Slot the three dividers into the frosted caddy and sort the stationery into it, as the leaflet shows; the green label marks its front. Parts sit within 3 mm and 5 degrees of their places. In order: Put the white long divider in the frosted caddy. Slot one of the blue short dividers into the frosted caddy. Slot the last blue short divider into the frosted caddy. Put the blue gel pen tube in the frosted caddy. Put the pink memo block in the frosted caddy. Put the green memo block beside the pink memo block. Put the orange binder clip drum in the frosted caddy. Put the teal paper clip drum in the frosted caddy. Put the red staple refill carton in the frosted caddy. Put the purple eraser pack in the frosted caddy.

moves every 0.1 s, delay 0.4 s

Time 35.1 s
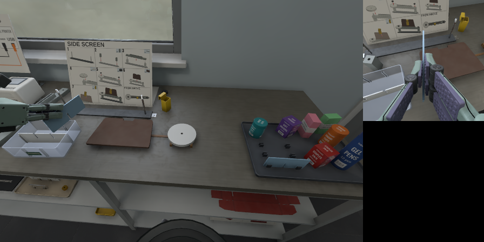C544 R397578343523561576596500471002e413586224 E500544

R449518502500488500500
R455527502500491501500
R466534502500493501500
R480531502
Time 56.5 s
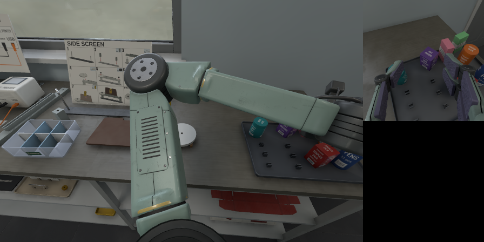C544 R592578337540555574588500452068e486546331 E500544

R554496484501504499500
R549496489
R538497493
R525498496500501499500
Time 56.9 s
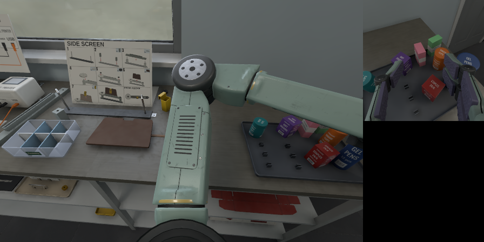C544 R618577328544554571585501447068e517548331 E500544

R512499499
hold
R500500501
hold
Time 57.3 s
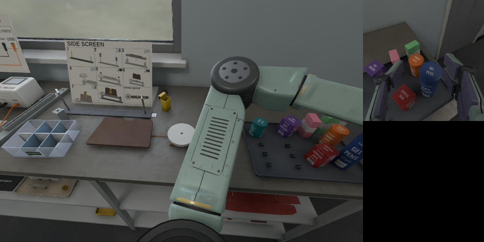C544 R637576323546554571584501445068e531547326 E500544

R500501501
R502504503
R503510506
R504519506
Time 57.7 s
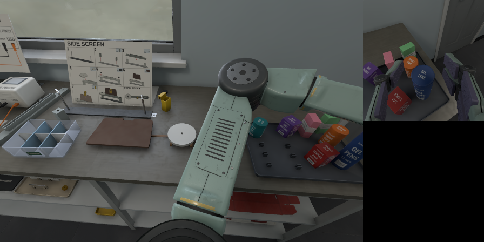C544 R639575323547553570583500444068e532548326 E500544

R503526506
R502527503
R500525501
R500519499
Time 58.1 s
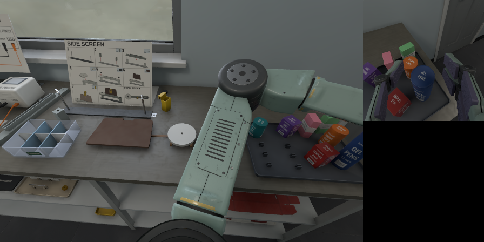C544 R639577324547553570583500444068e532549326 E500544

R500512500
R500506500
hold
hold
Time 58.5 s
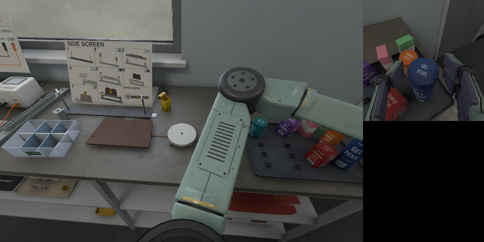C544 R640588326547553570583500444068e533554328 E500544

R500500500500500500471
hold
hold
hold
hold
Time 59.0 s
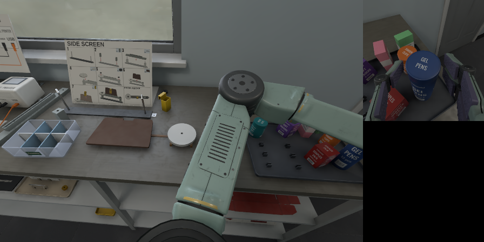C544 R640591326547553570583500444068e533555328 E500544

hold
hold
hold
hold
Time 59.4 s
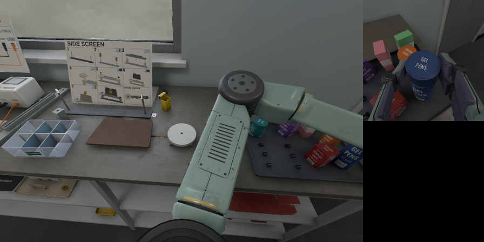C544 R640591326547553570583500444051e533555328 E500544

hold
R500494500
R500485500
R500471500
R499460500
R499453500
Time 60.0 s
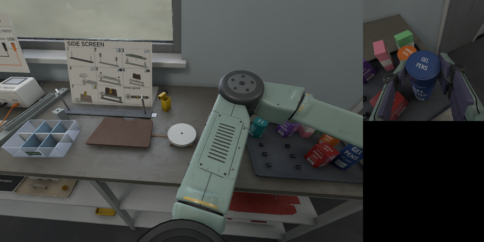C544 R640591326547553570583500444050e533555328 E500544

R496449501e498485495
R483455503501498500500e491494501
R468466507501496500500e480494505
R456479510500495500500e469494508
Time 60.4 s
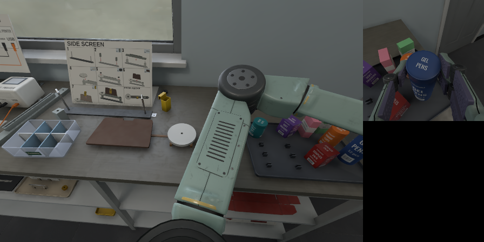C544 R640578326547553570583500444050e532548326 E500544

R449488511500494500500
R446495512500493500500
R445499513500492500500e456493505
R445501512500492500500e454494503
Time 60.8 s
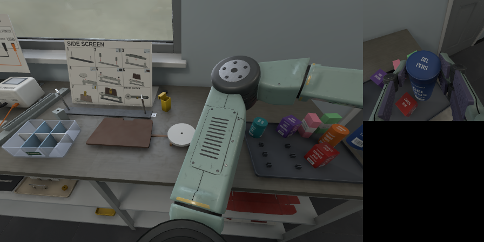C544 R633562327545553571584500446050e528546327 E500544

R444501512500492500500
R445502512500492501500
R444502512500492501500
R444501511500492500500
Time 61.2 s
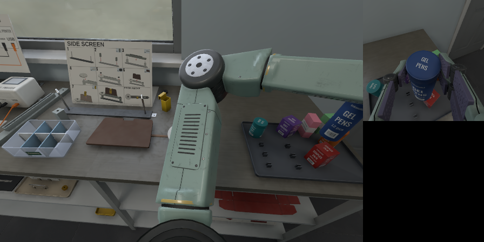C544 R608559333538553576589499455050e505544331 E500544

R444502511500492500500e451503492
R444502511500492500500e445495484
R443501511500492501500e442492478
R444501510499493501500e446502479
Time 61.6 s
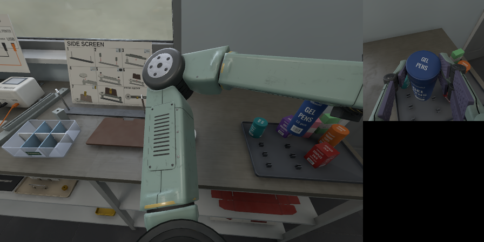C544 R585559337530553579594500465050e486546330 E500544

R445501510499493500500e447505475
R444501511500492500500e446504469
R443501510500492500500e450509468
R444501509500493500500e451512464
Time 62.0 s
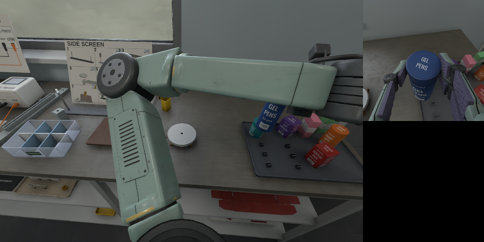C544 R562560342522553582597500475050e463545323 E500544

R444501509500492500500e452509458
R444500508500492501500e458513459
R445500507500493501500
R444501508500493500500
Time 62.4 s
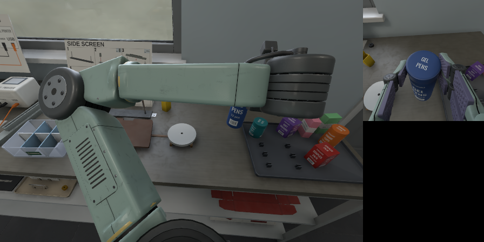C544 R538560346513553584599499485050e441549309 E500544

R444501507500492500500
R443501507500492500500
R444500506500493500500
R444500506500493500500
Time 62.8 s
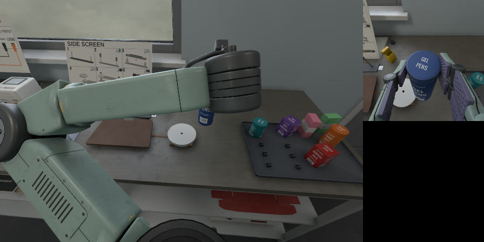C544 R515560349505553585600500495050e424558292 E500544

R445500506500492500500
R444500505500492500500
R443501504500492500500
R443500504500493501500
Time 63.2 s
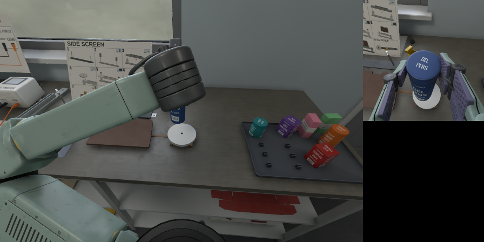C544 R491561352496553585600499505050e415570276 E500544

R444500505500493501500
R445500504500493500500
R443501503500492500500
R445500503500492500500
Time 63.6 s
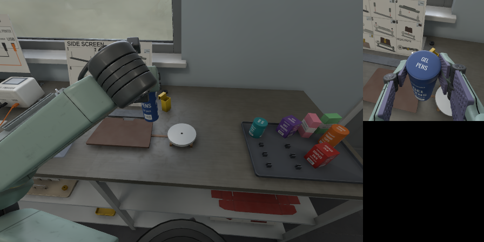C544 R470561354488553584599499514050e411578266 E500544

R444500503500492500500
R444500502501493500500
R445500502501493500500
R445500502500493501500
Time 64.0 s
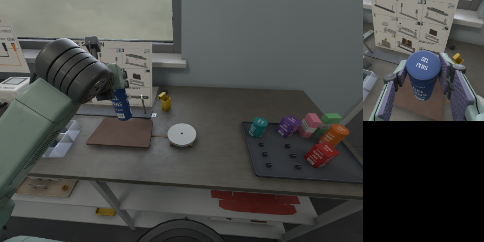C544 R443561356478553582597500526050e410587253 E500544

R445500502500493501500
R444500501500493500500
R444500501500493500500
R444500501501492500500
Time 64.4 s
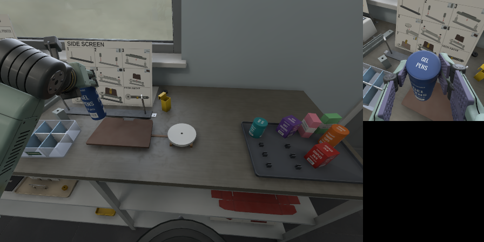C544 R420561357470553579593499535050e410590247 E500544

R444500501501492501500
R445501501500493501500
R445502501500493500500
R446506502501493500500
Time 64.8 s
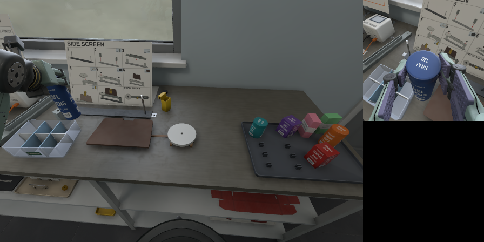C544 R399562357464554576590500543050e410590245 E500544

R446510502501494501500
R452517503500495501500
R460522503
R475523503500498500500
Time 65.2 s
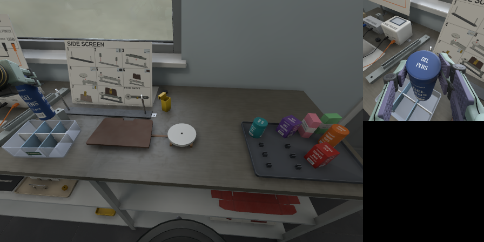C544 R375563357456554572585500552050e410589246 E500544

R490518502501499500500
R499510501
hold
hold
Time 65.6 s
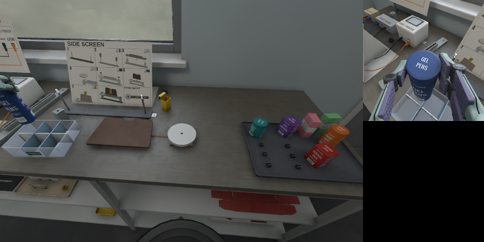C544 R353571358451554568581500558050e411592248 E500544

R501499501
hold
hold
hold
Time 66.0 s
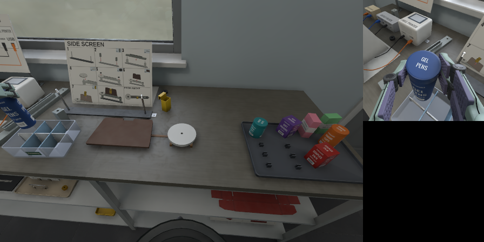C544 R351575358450553569581500559050e411594248 E500544

R501499500
hold
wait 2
R500504500
R500509500
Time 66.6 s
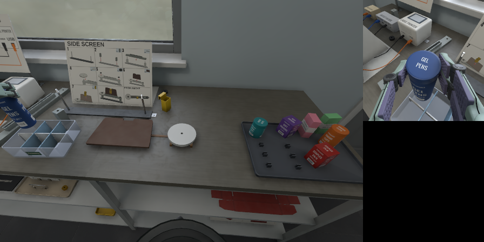C544 R352575358450553569581500559050e411594248 E500544

R500515500
R500520500
R500524500
R500525500
R500521500
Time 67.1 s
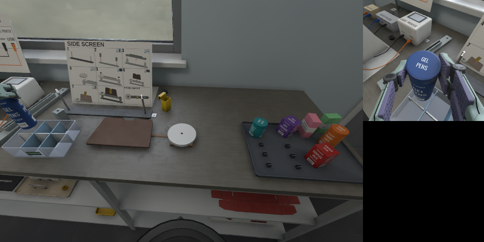C544 R352576358450553569581500559050e411595248 E500544

R500517500
R500512500
R500507500
hold
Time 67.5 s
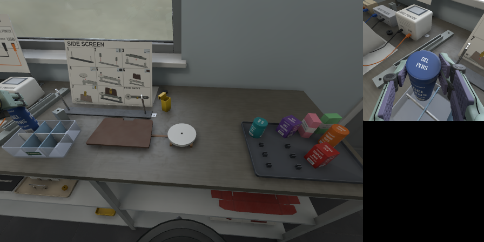C544 R352586359450553569581500559050e412601246 E500544

hold
R500500500
hold
hold
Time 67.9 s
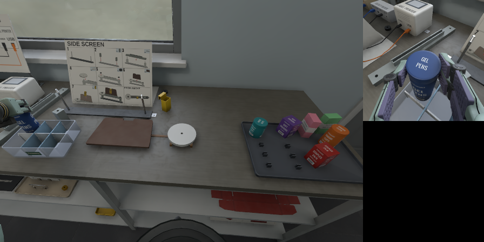C544 R352591359450553569581500559050e413605245 E500544

hold
R501500500500500500510
R501500500500500500504
hold
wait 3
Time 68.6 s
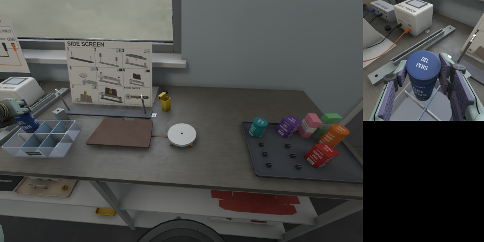C544 R352591359450553569581500559052e413605245 E500544

R500492500
R500484500
R500475500
R501471500
R508470500
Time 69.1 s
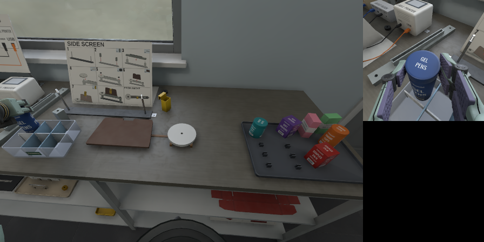C544 R352591359450553569581500559055e413604245 E500544

R519475500
R535484500500501500500
R549492500500502500489
R556498500499503500500
